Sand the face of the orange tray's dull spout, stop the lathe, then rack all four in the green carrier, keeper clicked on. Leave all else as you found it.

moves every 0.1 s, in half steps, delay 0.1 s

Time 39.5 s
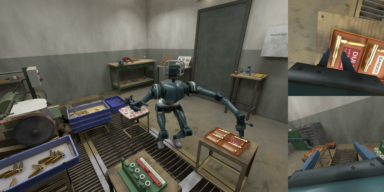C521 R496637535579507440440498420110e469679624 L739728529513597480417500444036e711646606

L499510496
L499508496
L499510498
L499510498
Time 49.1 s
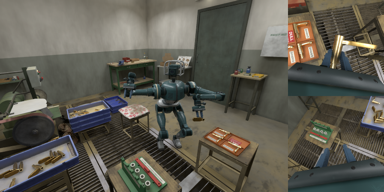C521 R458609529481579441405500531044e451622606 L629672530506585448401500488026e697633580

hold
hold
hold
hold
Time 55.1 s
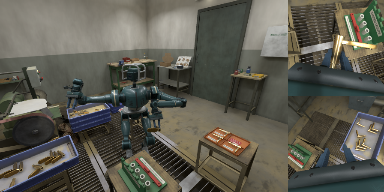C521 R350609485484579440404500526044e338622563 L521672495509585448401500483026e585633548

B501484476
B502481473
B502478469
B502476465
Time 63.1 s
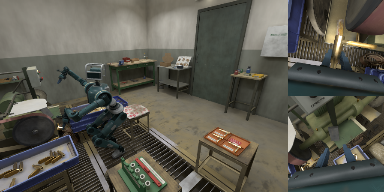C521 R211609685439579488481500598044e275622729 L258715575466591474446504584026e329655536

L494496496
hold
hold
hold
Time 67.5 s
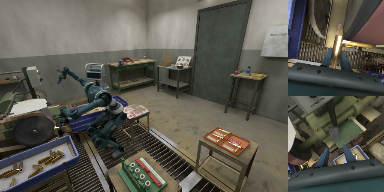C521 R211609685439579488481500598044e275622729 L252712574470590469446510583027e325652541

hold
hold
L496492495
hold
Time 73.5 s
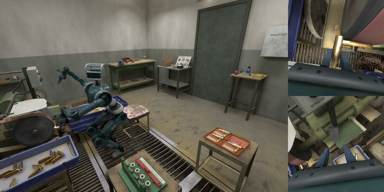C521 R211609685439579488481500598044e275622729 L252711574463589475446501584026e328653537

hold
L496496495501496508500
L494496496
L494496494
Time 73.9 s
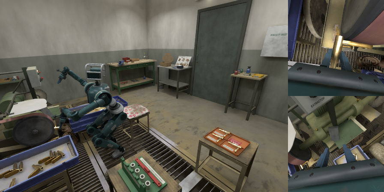C521 R211609685439579488481500598044e275622729 L252712574461589475446500584026e329654537

L494496494502496506500
hold
L494496496
L494496496
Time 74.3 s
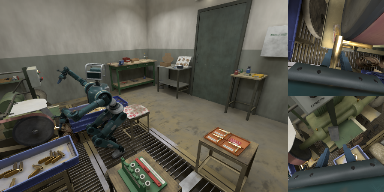C521 R211609685439579488481500598044e275622729 L252713574461589476446499584026e329654537

L494496494
L496494493503496508500
L496494493
L494496496
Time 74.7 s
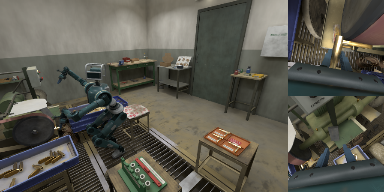C521 R211609685439579488481500598044e275622729 L252713574461589477446498584026e330654536

L494496496
L494494496
L494496494
L494496494502496506500
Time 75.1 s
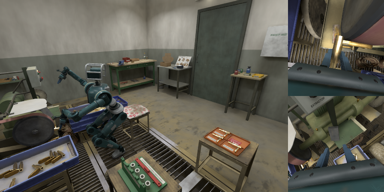C521 R211609685439579488481500598044e275622729 L252714574460589477446498584026e330655536

L494494494503496508500
L496494495
hold
L494492496
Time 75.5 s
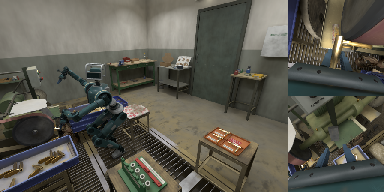C521 R211609685439579488481500598044e275622729 L252715574460589478447497584026e330655536

hold
hold
hold
hold
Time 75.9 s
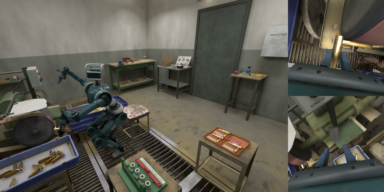C521 R211609685439579488481500598044e275622729 L252715574460589478447497584026e330655536

hold
hold
hold
hold
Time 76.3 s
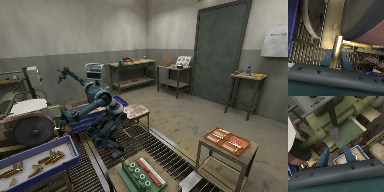C521 R211609685439579488481500598044e275622729 L252715574460589478447497584026e330655536

hold
hold
hold
hold
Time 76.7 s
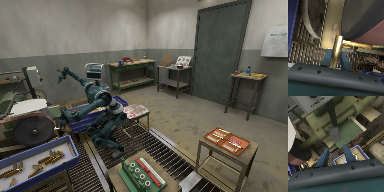C521 R211609685439579488481500598044e275622729 L252715574460589478447497584026e330655536

hold
hold
hold
hold
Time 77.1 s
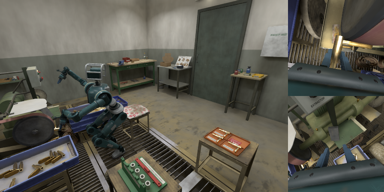C521 R211609685439579488481500598044e275622729 L252715574460589478447497584026e330655536

hold
hold
hold
hold
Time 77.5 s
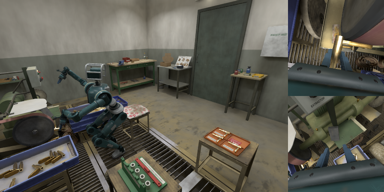C521 R211609685439579488481500598044e275622729 L252715574460589478447497584026e330655536

L494492496
hold
L494494496
hold
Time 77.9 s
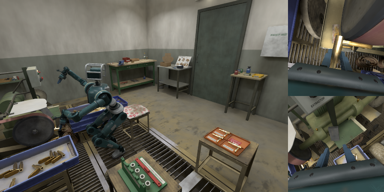C521 R211609685439579488481500598044e275622729 L252715574460589478447497584026e330655536

hold
L494492496
hold
L494494496
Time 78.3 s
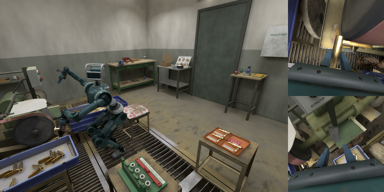C521 R211609685439579488481500598044e275622729 L252715574460589478447497584026e330656536

hold
hold
L494492496
L494494496503496508500
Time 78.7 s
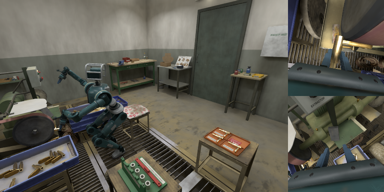C521 R211609685439579488481500598044e275622729 L252716574460589478447497584026e330656536

hold
hold
L496492495
hold
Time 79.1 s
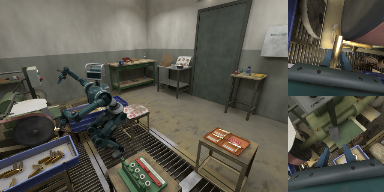C521 R211609685439579488481500598044e275622729 L252716574459588478447496585026e330656536

L496494495
L494494496
hold
hold
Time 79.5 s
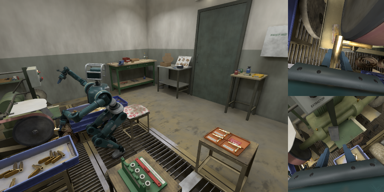C521 R211609685439579488481500598044e275622729 L252716573459588478447496585026e330656536

hold
hold
hold
hold
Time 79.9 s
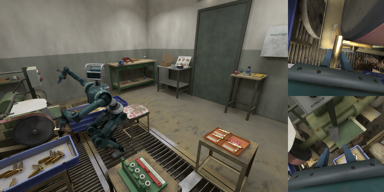C521 R211609685439579488481500598044e275622729 L252716573459588478447496585026e330656536

hold
hold
hold
hold
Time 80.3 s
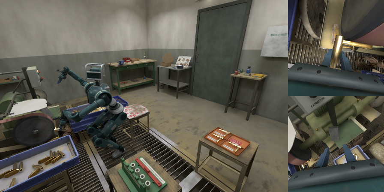C521 R211609685439579488481500598044e275622729 L252716573459588478447496585026e330656536

hold
hold
hold
hold
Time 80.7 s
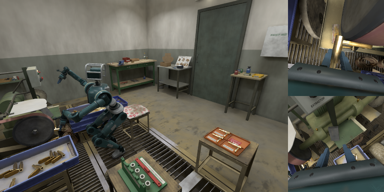C521 R211609685439579488481500598044e275622729 L252716573459588478447496585026e330656536

hold
hold
hold
hold
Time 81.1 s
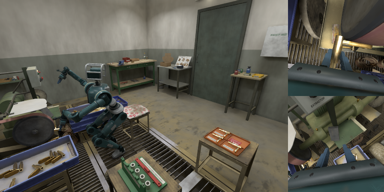C521 R211609685439579488481500598044e275622729 L252716573459588478447496585026e330656536

hold
hold
hold
hold
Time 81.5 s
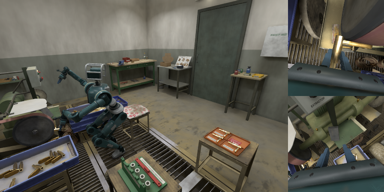C521 R211609685439579488481500598044e275622729 L252716573459588478447496585026e330656536

L497486497
L497482497
L497478497
L499478498
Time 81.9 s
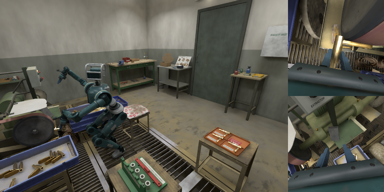C521 R211609685439579488481500598044e275622729 L252715574459588478447496585026e330655535

L497478499502496506500
L497478497
L497480497
L497480497
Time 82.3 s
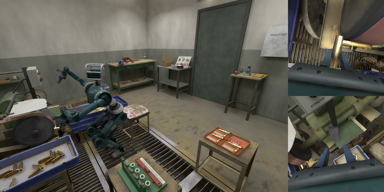C521 R211609685439579488481500598044e275622729 L252712574459589479447495585026e330654535

L497484497
L496488495
hold
hold
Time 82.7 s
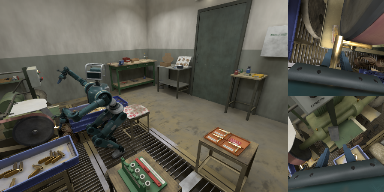C521 R211609685439579488481500598044e275622729 L252711574459589479447496585026e330654534

hold
hold
hold
hold
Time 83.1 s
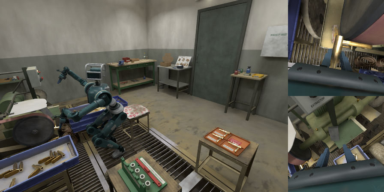C521 R211609685439579488481500598044e275622729 L253711574459589479447496585026e330654534

hold
hold
hold
hold
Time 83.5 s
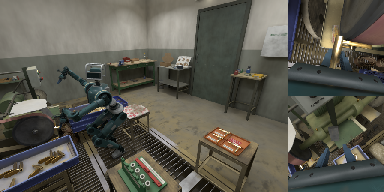C521 R211609685439579488481500598044e275622729 L253711574459589479447496585026e330654534

hold
hold
hold
hold
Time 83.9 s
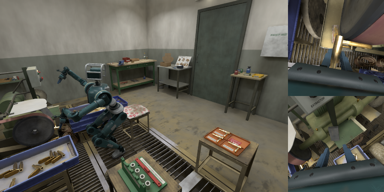C521 R211609685439579488481500598044e275622729 L253711574459589479447496585026e330654534

hold
hold
hold
hold
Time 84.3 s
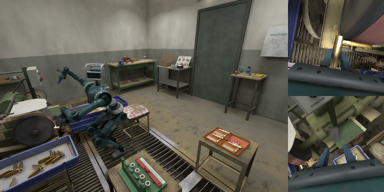C521 R211609685439579488481500598044e275622729 L253711574459589479447496585026e330654534

hold
hold
L494490496
L495490497502498506500
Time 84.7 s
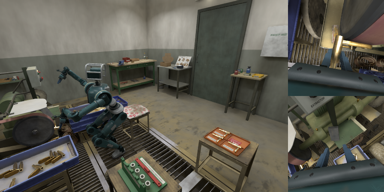C521 R211609685439579488481500598044e275622729 L253711574459589479447496585026e330654534

hold
L496490495
hold
hold
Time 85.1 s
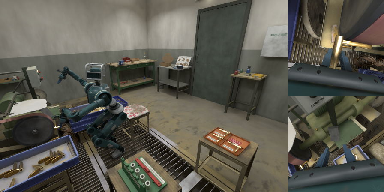C521 R211609685439579488481500598044e275622729 L252711574459589480447495585026e331654534

hold
hold
hold
hold
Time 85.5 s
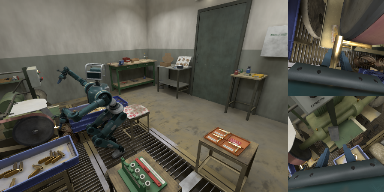C521 R211609685439579488481500598044e275622729 L253711574459589480447495585026e331654534

L494492496
hold
hold
hold
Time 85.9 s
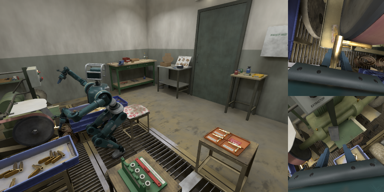C521 R211609685439579488481500598044e275622729 L252711574459589480447495585026e331654534

hold
hold
hold
hold
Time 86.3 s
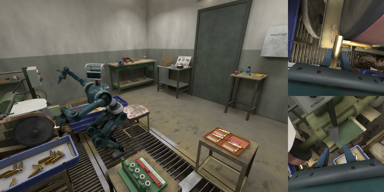C521 R211609685439579488481500598044e275622729 L252711574459589480447495585026e331654534

hold
hold
hold
hold
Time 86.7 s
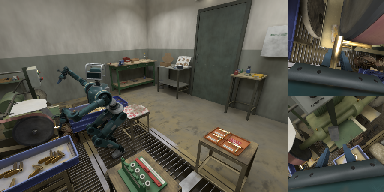C521 R211609685439579488481500598044e275622729 L252711574459589480447495585026e331654534

hold
hold
hold
hold
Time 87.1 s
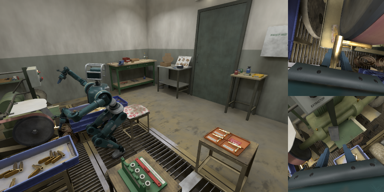C521 R211609685439579488481500598044e275622729 L252711574459589480447495585026e331654534

hold
hold
hold
L494494496
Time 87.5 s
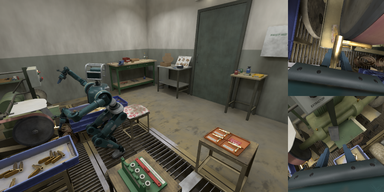C521 R211609685439579488481500598044e275622729 L252711574459589480447495585026e331654534

L494500494497496505500
L494504494
L494504494498496507500
L494504494498496507500
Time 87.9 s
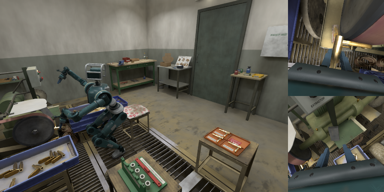C521 R211609685439579488481500598044e275622729 L252713574459589479447496585026e330655535

L494506494497496505500
L494506494497496505500
L492504494498498507500
L492500496
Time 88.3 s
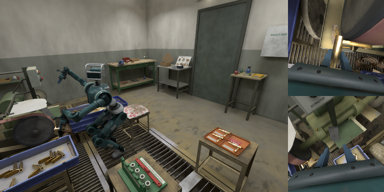C521 R211609685439579488481500598044e275622729 L252715573458588477447497585026e330656536

hold
L496492495
L497492497
L497492497
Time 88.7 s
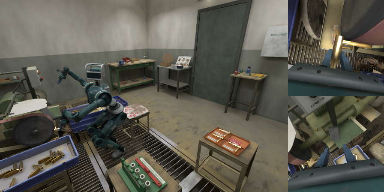C521 R211609685439579488481500598044e275622729 L252716573458588477447497585026e331656536

hold
hold
hold
hold
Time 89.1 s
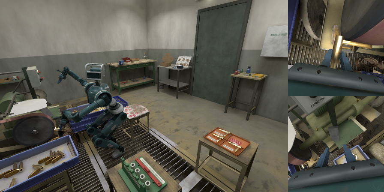C521 R211609685439579488481500598044e275622729 L252716573457587477447497585026e331656536

hold
hold
hold
hold
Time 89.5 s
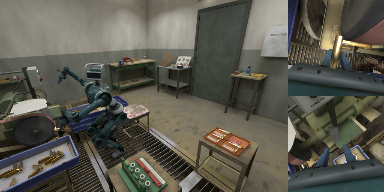C521 R211609685439579488481500598044e275622729 L252716573457587477447497585026e331656536

hold
hold
hold
hold
